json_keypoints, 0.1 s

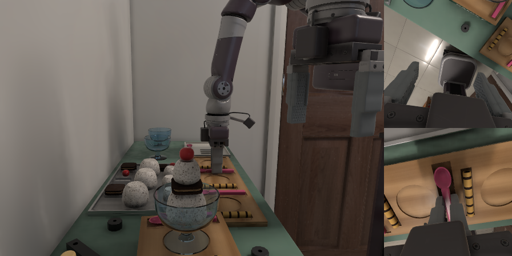R 448 -207 26, 0 0 -100, -34 -94 0, 12. L 495 186 220, 0 0 -100, 0 -100 0, 94. Base. Camera 797 450 272, -38 -91 -18, -92 38 1
{"right": {"points": [449.1, -206.5, 146.0, 453.9, -191.8, 26.0, 443.1, -221.6, 26.0]}, "left": {"points": [495.7, 186.2, 340.2, 495.4, 129.3, 220.2, 495.4, 243.3, 220.3]}, "base": [0.0, 0.0, 0.000]}

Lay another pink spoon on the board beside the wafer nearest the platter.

{"right": {"points": [449.7, -206.8, 143.9, 454.2, -192.9, 23.9, 444.0, -220.9, 24.0]}, "left": {"points": [495.2, 186.4, 340.3, 495.1, 129.5, 220.3, 495.1, 243.5, 220.4]}}
